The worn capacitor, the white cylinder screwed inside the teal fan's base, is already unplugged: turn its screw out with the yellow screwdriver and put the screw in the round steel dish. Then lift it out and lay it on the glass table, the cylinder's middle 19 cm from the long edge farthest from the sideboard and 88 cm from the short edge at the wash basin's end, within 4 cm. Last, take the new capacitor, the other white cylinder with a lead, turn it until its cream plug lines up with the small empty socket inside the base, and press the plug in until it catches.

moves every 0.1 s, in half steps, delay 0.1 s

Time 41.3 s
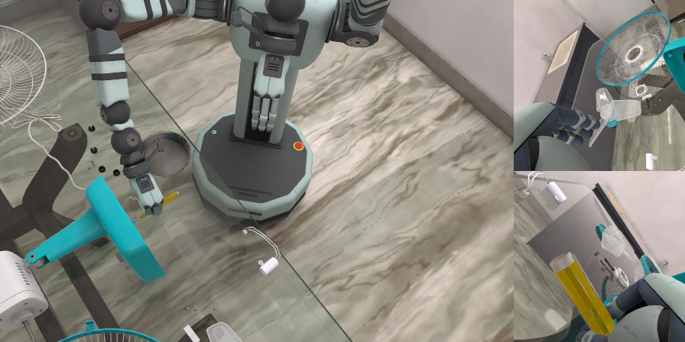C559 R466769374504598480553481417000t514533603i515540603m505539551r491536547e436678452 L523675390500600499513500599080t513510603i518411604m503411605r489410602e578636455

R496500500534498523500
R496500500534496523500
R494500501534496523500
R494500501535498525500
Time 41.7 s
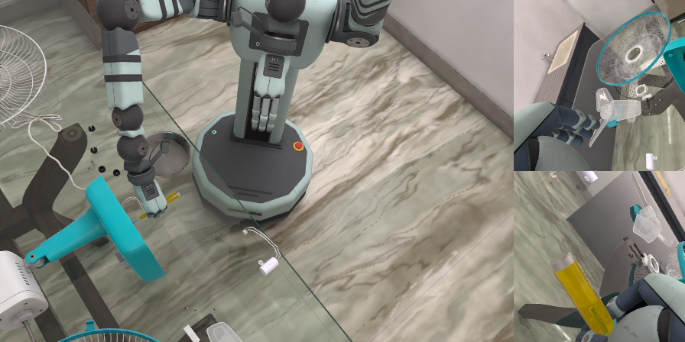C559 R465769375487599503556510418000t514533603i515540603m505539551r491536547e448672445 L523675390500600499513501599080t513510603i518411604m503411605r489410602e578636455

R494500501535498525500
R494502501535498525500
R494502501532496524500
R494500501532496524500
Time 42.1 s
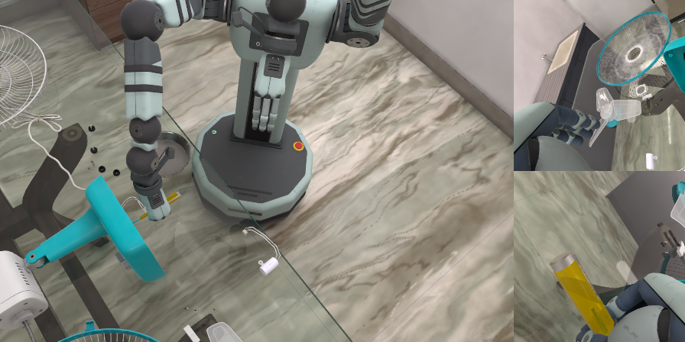C559 R465769376470592525554538425000t514533603i515540603m505539551r491536547e462671437 L523675390500600499513501599080t513510603i518411604m503411605r489410602e578636455

R494500501533498526500
R494500501535498525500
R494500501535498525500
R493500504532498524500
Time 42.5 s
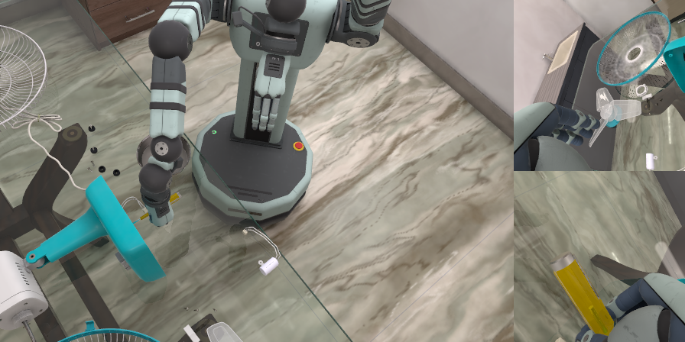C559 R464769376453577544548563439000t514533603i515540603m505539551r491536547e477678430 L523675390500600499513501599080t513510603i518411604m503411605r489410602e578636455

R493500504532498524500
R492500502532498524500
R494498501532496524500
R496498504525498519500
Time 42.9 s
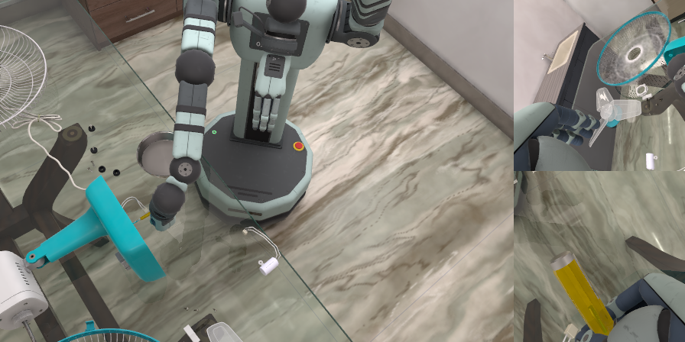C559 R463768376441556558536583457000t515533603i515540603m505539551r491536547e489694426 L523675390500600499513501599080t513510603i518411604m503411605r489410602e578636455

R494500505515500513500e484570504
R495498507510500506500
Rt501528485
hold
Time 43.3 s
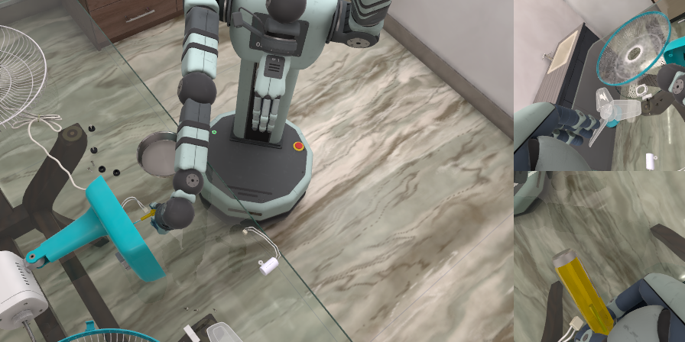C559 R463768376435542563529591469000t515533603i515540603m505539551r491536547e488710426 L523675390500600500513500599080t513510603i518411604m503411605r489410602e578636455

R495498507501502502500
hold
hold
hold
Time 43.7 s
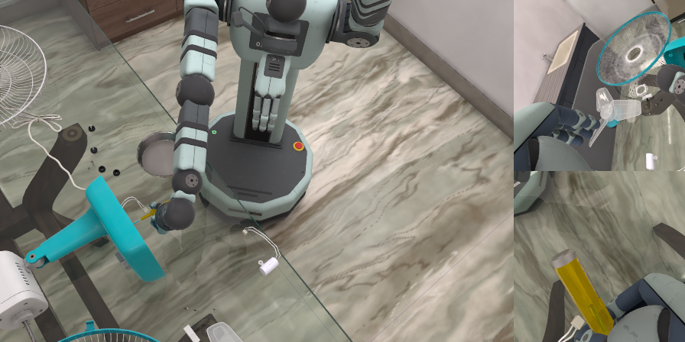C559 R463768376434541563528591470000t515533603i515540603m505539551r491536547e488712426 L523675390500600500513500599080t513510603i518411604m503411605r489410602e578636455

R496496509
R498496510t500528485
R499496507492504493500
R498496505479504484500
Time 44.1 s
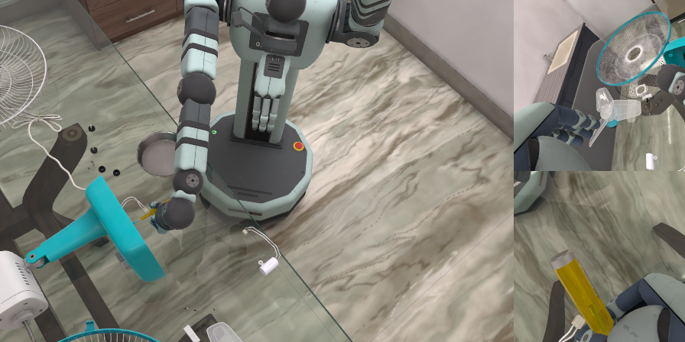C559 R463767376434541563528591470000t515533603i515540603m505539551r491536547e489709426 L523675390500600500513500599080t513510603i518411604m503411605r489410602e578636455

R498494505470504479500
R498496505468506476500
R499498503468506476500
R499496503468504476500
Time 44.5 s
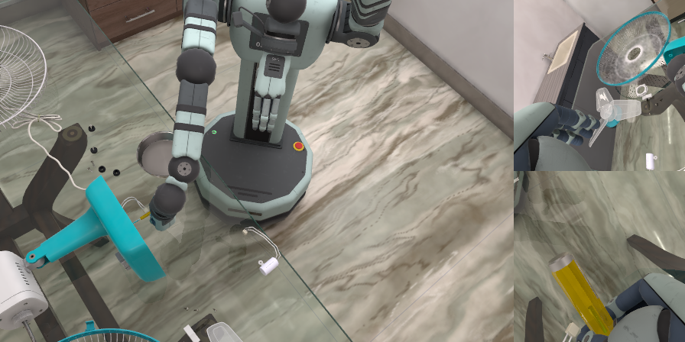C559 R463768377443561556539579453000t513533603i515540603m505539551r491536547e487688427 L523675390500600500513500599080t513510603i518411604m503411605r489410602e578636455

R498496501468504476500
R498496501468506476500
R498498501468506476500t503528485
R498498501468504476500
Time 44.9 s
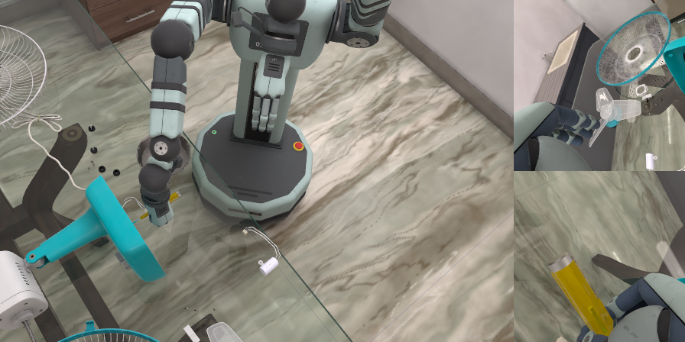C559 R464769376457581540549558435000t513533603i515540603m505539552r491536547e474675432 L523675390500600500513500599080t513510603i518411604m503411605r489410602e579636455

R498498501468504476500
R498498501468506476500
R498498501468506476500
R498498501468504476500
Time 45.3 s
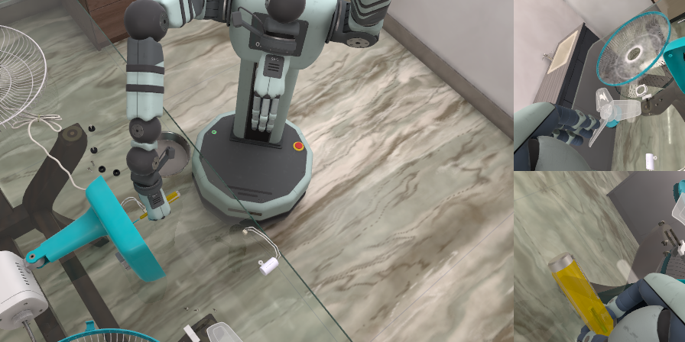C559 R464769376473594520555532423000t513533603i515540603m505539552r491536547e461669439 L523675390500600500513500599080t513510603i518411604m503411605r489410602e578636455

R498498501468504476500
R498498501469504478500
R499498503468504476500
R499500503468504476500
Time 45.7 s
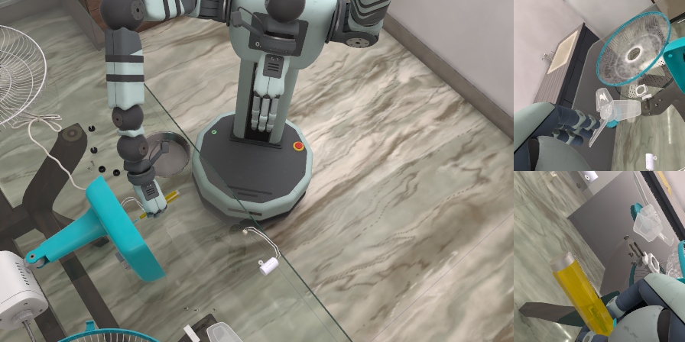C559 R465769375490600498555504417000t513533603i515540603m505539552r491536547e448670446 L523675390500600500513500599080t513510603i518411604m503411605r489410602e578636455

R499500503470504475500
R498500501471504477500
R499500503469504478500t504528485
R501500502468504476500
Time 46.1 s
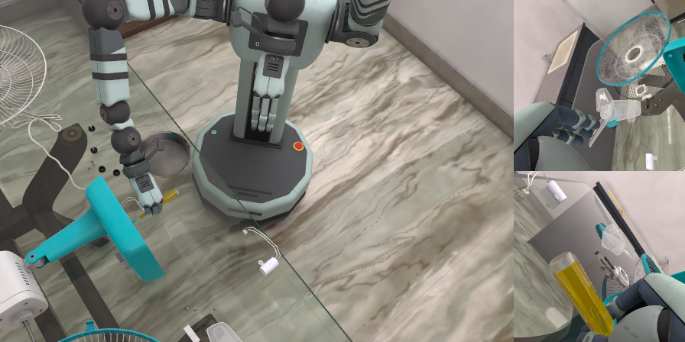C559 R466769374507597475551475418000t513533603i515540603m505539552r491536547e436678452 L523675390500600500513500599080t513510603i518411604m503411605r489410602e578636455

R501500502468504476500
R501500502469504478500
R501498502469504478500
R501500502468502476500
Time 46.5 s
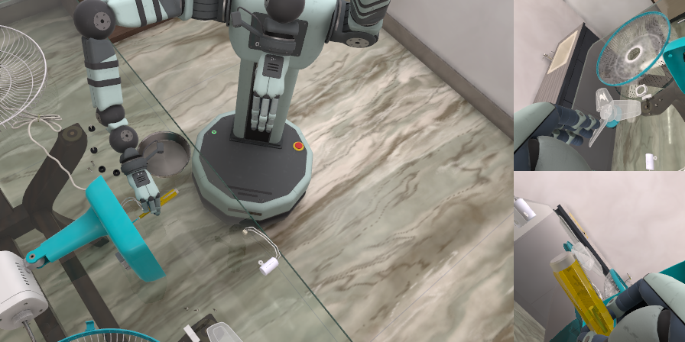C559 R467768373522586453541449425000t513533603i515540603m505539552r491536547e429689456 L523675390500600500513500599080t513510603i518411604m503411605r489410602e579636455

R501500502476502483500
hold
Ri504479487
R503498501
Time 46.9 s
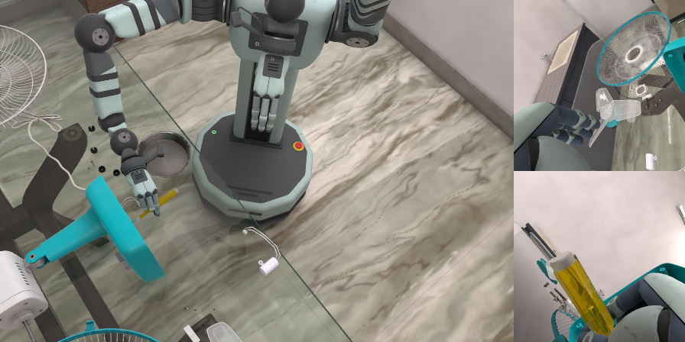C559 R467768373530574440533433434000t513533603i515540603m505539552r491536547e427700457 L523675390500600500513500599080t513510603i518411604m503411605r489410602e579636455

hold
R500498500
R496498497
R496498497510498506500
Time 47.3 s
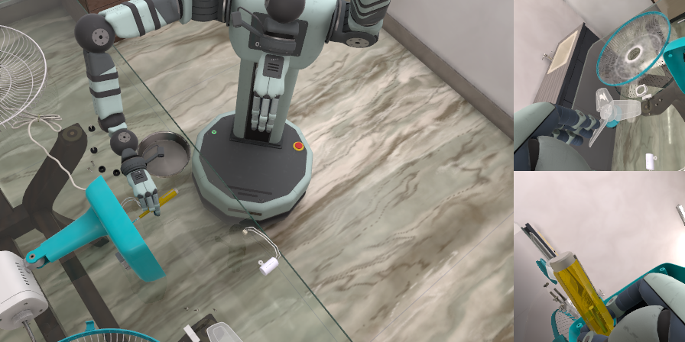C559 R467768373530574440533433434000t513533603i515540603m505539552r491536547e427700457 L523675390500600500513500599080t513510603i518411604m503411605r489410602e579636455

R498500496521496516500t504528485
R498500496529496522500
R496500497534496523500t504528485
R497500499534496523500
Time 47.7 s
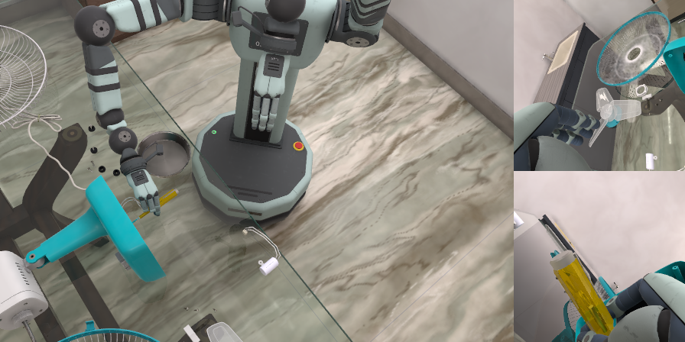C559 R467768373524583450540444427000t513533603i515540603m505539551r491536547e429692456 L523675390500600499513501599080t513510603i518411604m503411605r489410602e578636455

R497500499534496523500
R497500499535496525500
R497500499533496526500
R496500497533496526500
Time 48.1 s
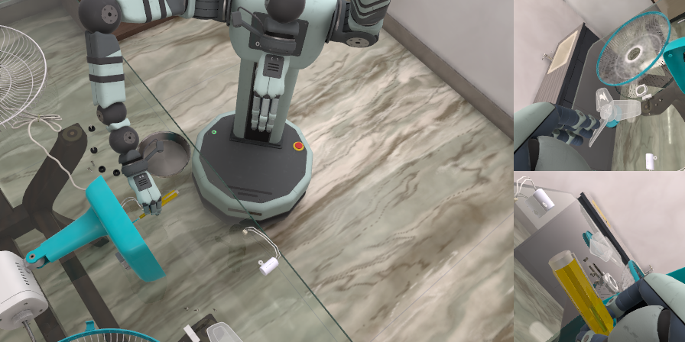C559 R466769374510595472550470419000t514533603i515540603m505539551r491536547e435679452 L523675390500600500513500599080t513510603i518411604m503411605r489410602e578636455

R496500500535496525500
R496500500535496525500
R496500500535498525500
R496500500534498523500
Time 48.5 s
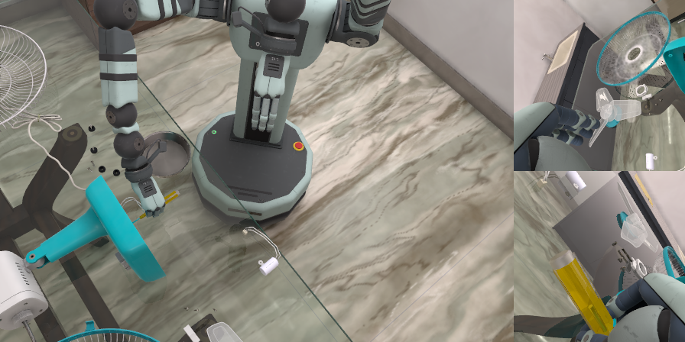C559 R465769374495600492555496417000t514533603i515540603m505539551r491536547e446671446 L523675390500600499513500599080t513510603i518411604m503411605r489410602e578636455

R496500500534496523500
R494502501534496523500
R494500501533498526500
R494500501533498526500
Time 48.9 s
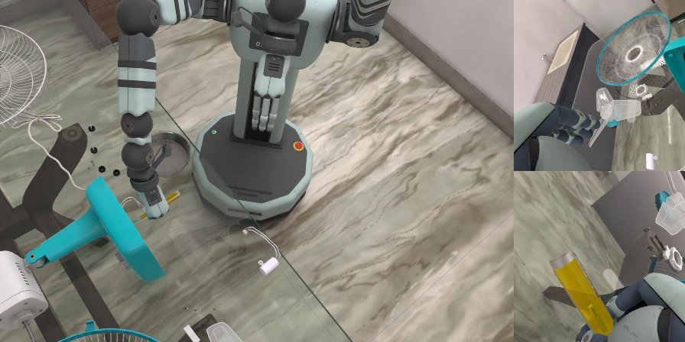C559 R465769375476596517556528422000t514533603i515540603m505539551r491536547e459669439 L523675390500600499513501599080t513510603i518411604m503411605r489410602e578636455

R494500501534498523500
R494500501534496523500i504480487
R494500501533496526500
R495500503533498526500
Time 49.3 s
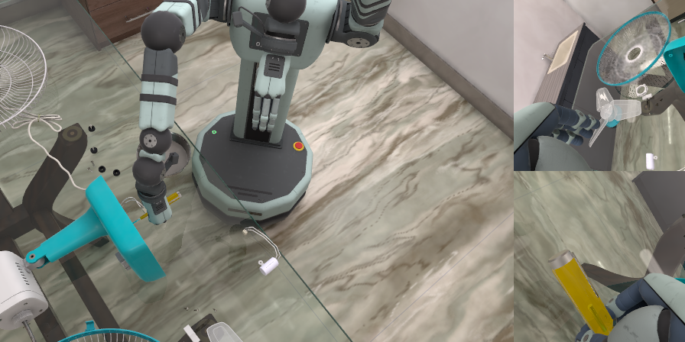C559 R464769376460584537551554433000t515533603i515540603m505539551r491536547e473674432 L523675390500600499513501599080t513510603i518411604m503411605r489410602e578636455

R495500503533498526500i504480488
R495500503534498523500
R494500501534498523500
R492500502532498524500
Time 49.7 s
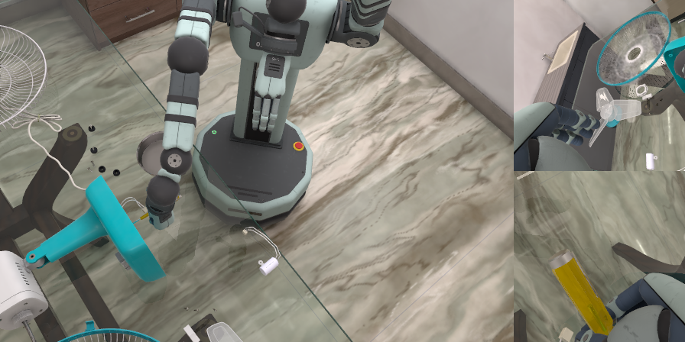C559 R463768376445564553541576450000t515533603i515540603m505539551r491536547e485686427 L523675390500600499513501599080t513510603i518411604m503411605r489410602e578636455

R494500505532498524500
R496498506525498519500
R497500508512498510500
hold
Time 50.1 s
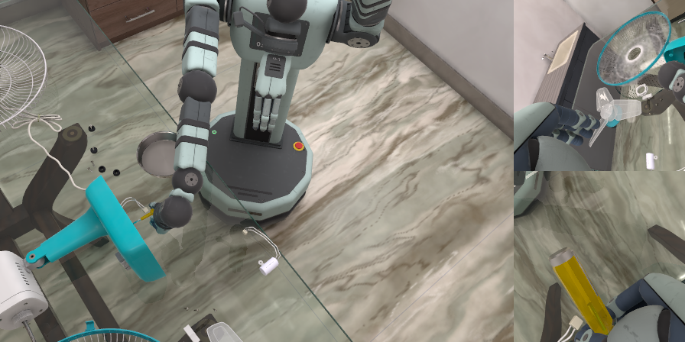C559 R463767376435543563529590468000t515533603i515540603m505539551r491536547e488711426 L523675390500600500513500599080t513510603i518411604m503411605r489410602e578636455

R496494509i504479487
Rt501528484
hold
hold
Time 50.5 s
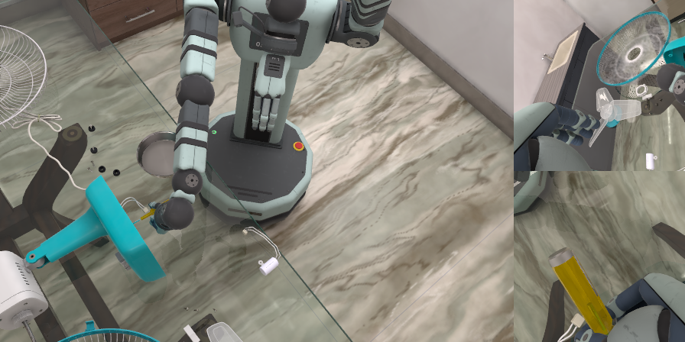C559 R462767376434541563528591469000t515533603i515540603m505539551r491536547e488712426 L523675390500600499513501599080t513510603i518411604m503411605r489410602e578636455

R497498508t501528485
R498498510
R499496507492504493500
R499496507479506484500
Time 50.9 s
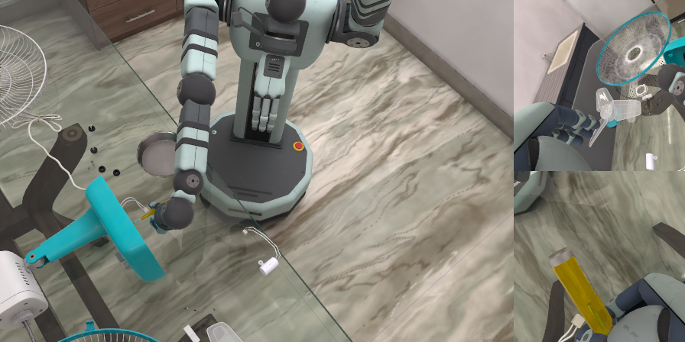C559 R462768376435542563529591469000t515533603i515540603m505539551r491536547e489710426 L523675390500600500513500599080t513510603i518411604m503411605r489410602e578636455

R499494507470504479500t501528485
R499494507469504478500
R497496504468506476500
R498498501468506476500
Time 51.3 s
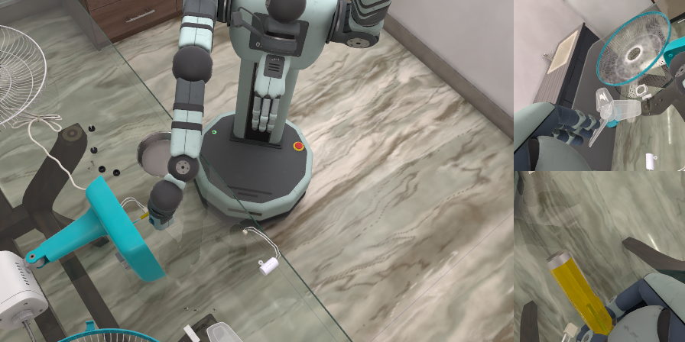C559 R463768377445564554540577450000t514533603i515540603m505539552r491536547e487689426 L523675390500600500513500599080t513510603i518411604m503411605r489410602e578636455

R498496501468504476500
R498496501468506476500
R498498501468506476500
R498498501468506476500
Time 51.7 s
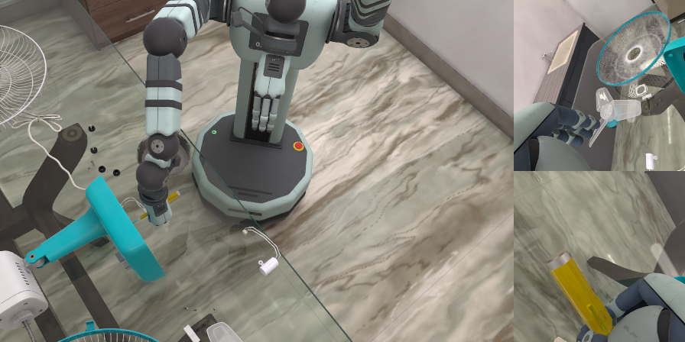C559 R463768376459583538550555433000t514533603i515540603m505539552r491536547e472676432 L523675390500600500513500599080t513510603i518411604m503411605r489410602e579636455

R498498501468504476500
R498498501468504476500
R498498501468506476500
R496500502469506478500
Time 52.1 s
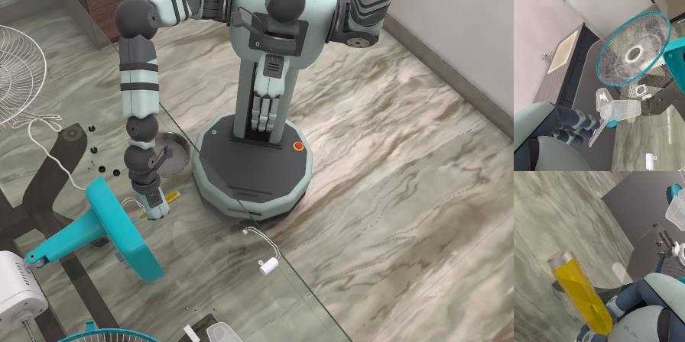C559 R464769375476595517555528422000t513533603i515540603m505539552r491536547e457671439 L523675390500600500513500599080t513510603i518411604m503411605r489410602e578636455

R496500502469504478500
R498500501468504476500
R498500501470504475500
R499500503470504475500
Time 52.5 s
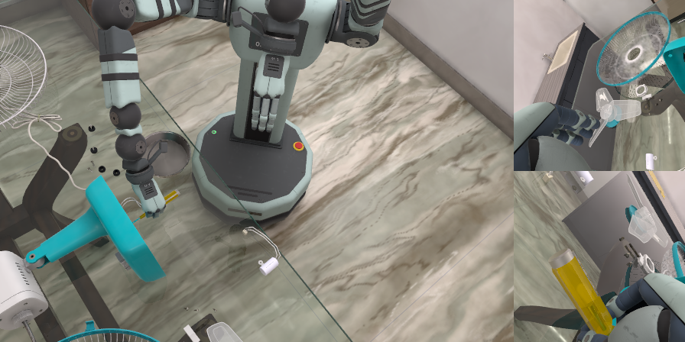C559 R465769374493600495555500417000t513534603i515540603m505539552r491536547e444673447 L523675390500600500513500599080t513510603i518411604m503411605r489410602e578636455

R499500503469504478500
R499500503469504478500
R499500503468504476500
R499500503468504476500
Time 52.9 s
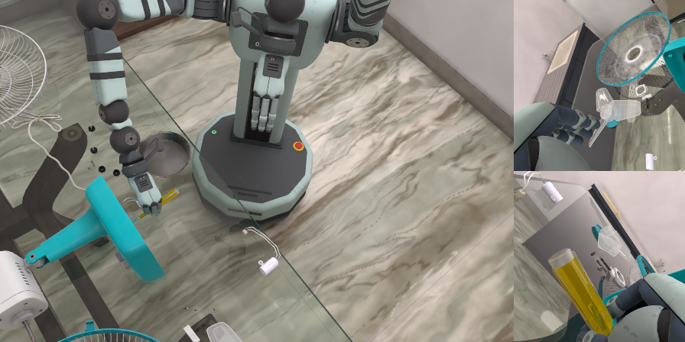C559 R466768374509596472550471418000t513534603i515540603m505539552r491536547e433680454 L523675390500600500513500599080t513510603i518411604m503411605r489410602e578636455

R499500503469504478500
R501500502469504478500
R503500501468502476500
R503500501468502476500
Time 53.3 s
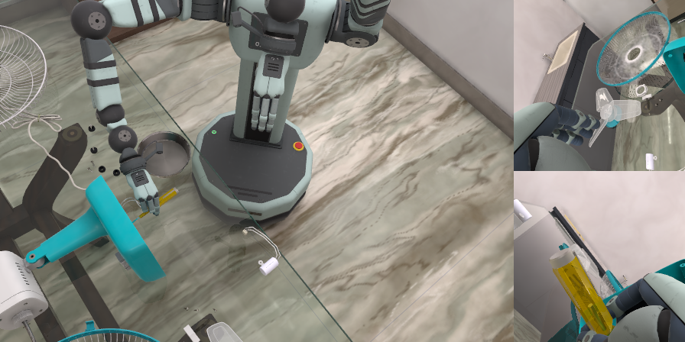C559 R466768373523584451540445426000t513534603i515540603m505539552r491536547e427692459 L523675390500600500513500599080t513510603i518411604m503411605r489410602e579636455

R501500502479502484500
R501500502490502494500
Ri504479487
hold
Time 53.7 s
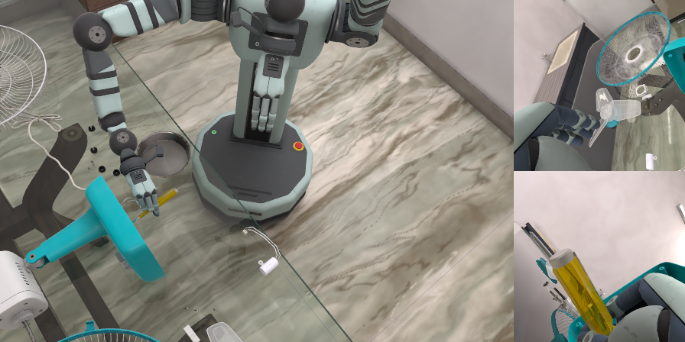C559 R466768373530574440533433434000t513534603i515540603m505539552r491536547e425701460 L523675390500600500513500599080t513510603i518411604m503411605r489410602e579636455

hold
R499498498
R496498497t504528485
R496498497510498506500
R496500497521496516500
